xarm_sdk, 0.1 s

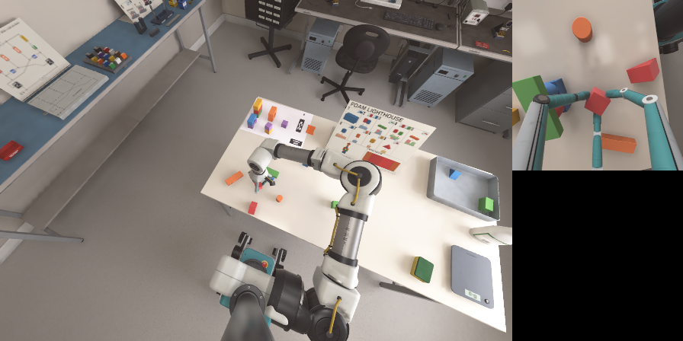R 448 138 54, 0 0 -100, -65 76 0, 35, tips 0 -22 199, 21 12 199, -22 12 199. Camera 130 20 989, 38 16 -91, 38 -93 0
arm.set_servo_cartesian([448.3, 137.7, 53.9, -179.9, 0.1, -139.8])
arm.set_gripper_position(170)
arm.move_thumb(0.0, -22.0, 198.8)
arm.move_index(21.1, 11.7, 199.5)
arm.move_middle(-22.4, 12.0, 199.2)

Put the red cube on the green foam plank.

arm.set_servo_cartesian([454.2, 138.5, 96.4, -180.0, 0.2, -128.2])
arm.set_gripper_position(98)
arm.move_thumb(0.0, -16.7, 197.7)
arm.move_index(11.7, 7.4, 197.3)
arm.move_middle(-12.5, 7.8, 196.8)
